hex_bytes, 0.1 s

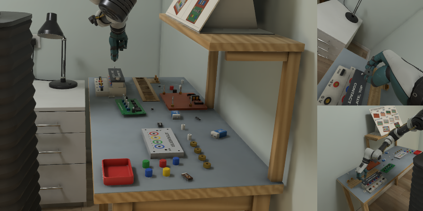R -177 357 1770, 0 100 0, -6 0 100, 17, tips 15 29 125, 24 60 126, 6 62 125, -10 43 56, -22 42 51. Base. Camera 474, 1 31 95, 100 -4 0

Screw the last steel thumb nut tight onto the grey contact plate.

7F980481580380069CFB2800800800800800800800800800800800800800800800800800800
